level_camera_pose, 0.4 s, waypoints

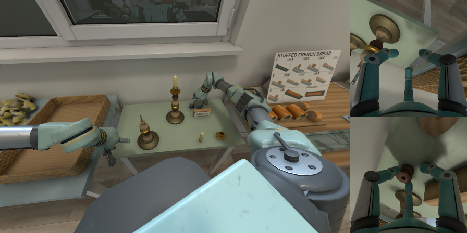R 141 586 648, -33 94 11, 18 17 -97, 46, tips 0 -30 147, 32 18 147, -22 14 147. L -256 466 270, -2 90 44, -54 36 -76, 50, tips 0 33 147, 29 -17 147, -29 -16 147. Base. Head -29 48. Camera 1318, 0 74 67, 100 0 0
R535646412467594511518517403046t500500500i500500500m500500500 L436617317498590544446536424050t500500500i500500500m500500500 B500500500 E500500

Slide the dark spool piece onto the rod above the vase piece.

R535641411467594511518517403030t500507497i500501500m506492497 L436617317498590544447536424051t500501500i501499500 E501500
